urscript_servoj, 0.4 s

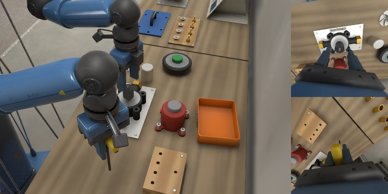R joints -12 10 103 0 -113 -137, 476 -129 159, 0 0 -100, -52 -86 0, 22. L joints -13 -2 111 0 -109 1, 408 141 126, 0 0 -100, 21 98 0, 54. Torso joints 831. Base. Camera 692 -474 711, -25 67 -70, 93 36 2
servoj([-0.2167, 0.1684, 1.7993, 0.0002, -1.9661, -2.3828]) # right
rq_move(197) # right
servoj([-0.2256, -0.0365, 1.9390, -0.0023, -1.8999, 0.0091]) # left
rq_move(109) # left
set_torso([0.831])
set_base([0.000, 0.000, 0.0000])

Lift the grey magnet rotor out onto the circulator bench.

rq_move(255) # right
servoj([-0.2232, -0.0438, 1.9041, -0.0005, -1.8577, 0.0068]) # left
set_base([0.000, 0.000, 0.0002])
